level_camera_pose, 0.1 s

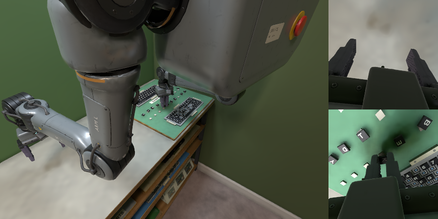R 1 559 832, 0 100 0, 91 0 42, 15. L -453 502 430, 0 100 0, 76 0 65, 94. Base. Camera 606, 0 58 81, 100 0 0
R500640458500600500591500542015 L387626357500600500576500565094 B500500500

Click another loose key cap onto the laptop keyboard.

R508638459500600500583500556008 L387625357
